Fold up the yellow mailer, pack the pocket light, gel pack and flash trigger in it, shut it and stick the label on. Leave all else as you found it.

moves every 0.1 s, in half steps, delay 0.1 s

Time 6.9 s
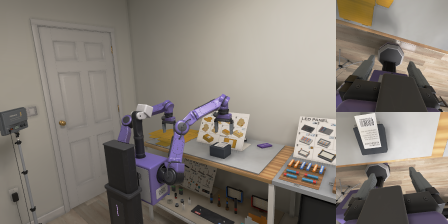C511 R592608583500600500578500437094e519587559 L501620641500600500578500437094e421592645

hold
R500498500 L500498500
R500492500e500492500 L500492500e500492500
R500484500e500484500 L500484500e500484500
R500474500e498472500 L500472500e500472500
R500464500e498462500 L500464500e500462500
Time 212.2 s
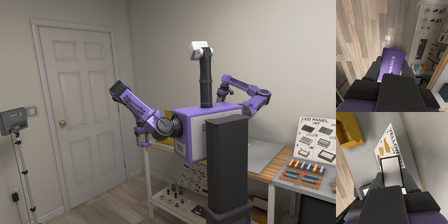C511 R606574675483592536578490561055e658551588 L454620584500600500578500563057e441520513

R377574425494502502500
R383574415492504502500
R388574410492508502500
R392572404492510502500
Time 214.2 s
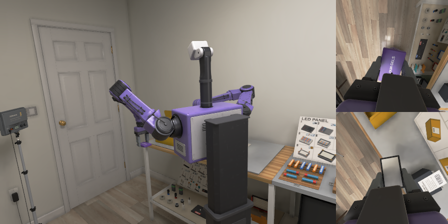C511 R548612623486594531591500541055e638544602 L454620583500600500578500563057e441520514

B500500518
B500500532
R496500498 L498500496 B500500544
L496500496 B500500555
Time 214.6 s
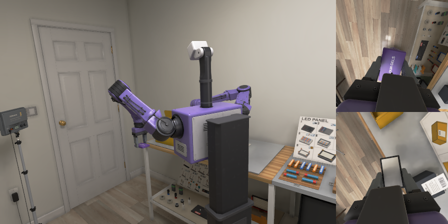C511 R541612623484594530589500546055e633544605 L450620577500600500574500568057e441520509

L496500496 B500500565
R498498498 B500500573
B500500578
R498498498 B500500581
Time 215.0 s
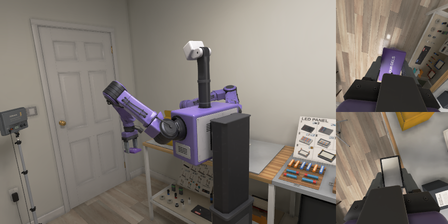C511 R518612618479594527579500562055e613544617 L437620556500600500560500580057e441520488

L500500496 B500500582
R500500498500498500500 B500500580
B500500576
R502498500 L502498500 B500500570
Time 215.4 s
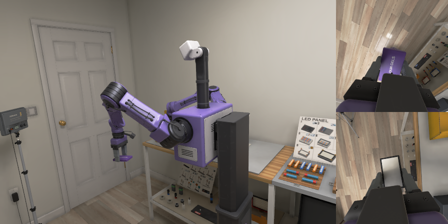C511 R492612606474594521562500578055e585544627 L427620527500600500540500592057e447520462

B500500562
R502498502 B500500552
B500500540
R502500502 L500498504 B500500527
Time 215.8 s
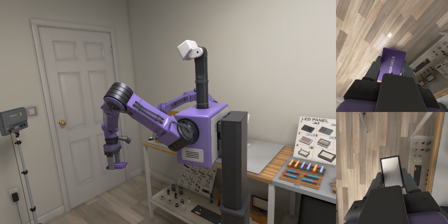C511 R475612594471594516548500588055e562544631 L424620505500600500524500597057e455520443

B500500513
R504500504500502502500 B502500504
L502500504 B508500500
B516500499
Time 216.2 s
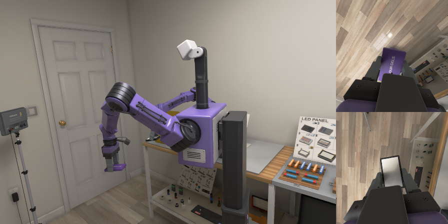C511 R472612591470594516545500589055e555544631 L424619501500600500520500598057e458520438

B524500499
R492502502500500498500 B531500500
B538500501
B545500501
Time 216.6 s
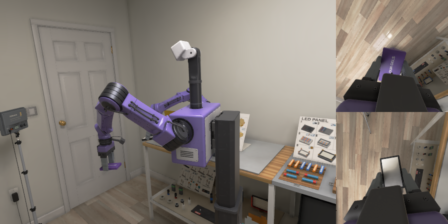C511 R463612596469594516545500589055e548544635 L415620506500600500521500598057e450520443

R500500500 B551500500
B556500500
B561500501
B566500501
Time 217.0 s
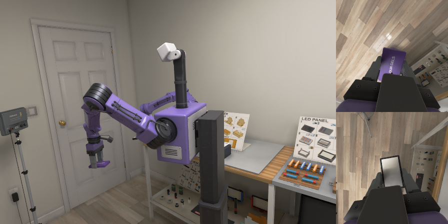C511 R444612605470594516545500589055e530544644 L396620515500600500520500598057e433520452

B570500501
B573500501
B576500501
B577500500
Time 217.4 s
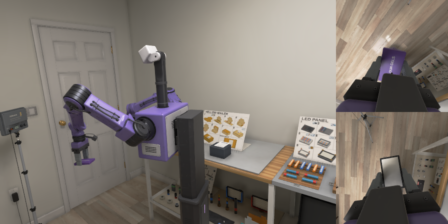C511 R418612618470594516545500589055e504544656 L370620528500600500520500598057e408520464

B577500500
B577500501
B576500501
B574500501
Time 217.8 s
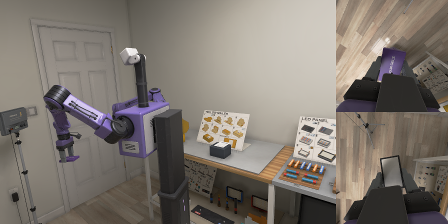C511 R390612632470594516545500589055e476544671 L342620542500600500520500598057e380520478

B572500501
B569500501
B564500500
B559500500
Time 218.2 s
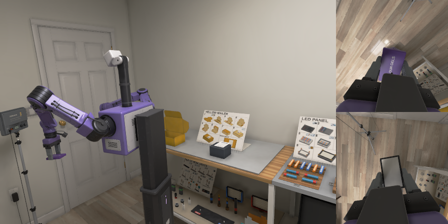C511 R363612645470594515545500589055e449544684 L316620555500600500520500598057e354520491

B554500500
B549500501
B542500501
B535500500
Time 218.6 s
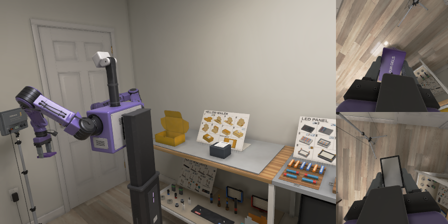C511 R344612654470594515545500590055e429544694 L297620564500600500520500598057e333520501

B528500500
B520500500
B512500500
hold
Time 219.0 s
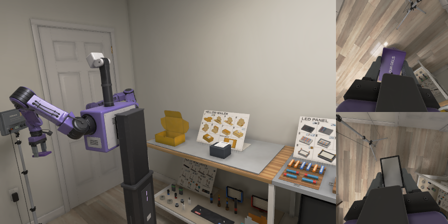C511 R334612659470594515544500590055e418544699 L287620569500600500520500598057e323520506

B502500496
B501500491
B502500484
B502500477
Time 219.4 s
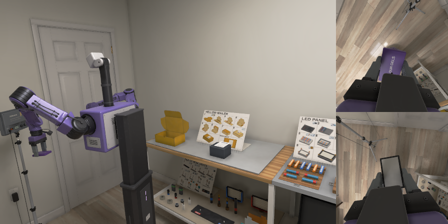C511 R335612660470594516546499589055e418544700 L287620571500600500521500598057e321520508

B504500470
R502500502 L500498502 B505500464
B505500459
L500500502 B506500453
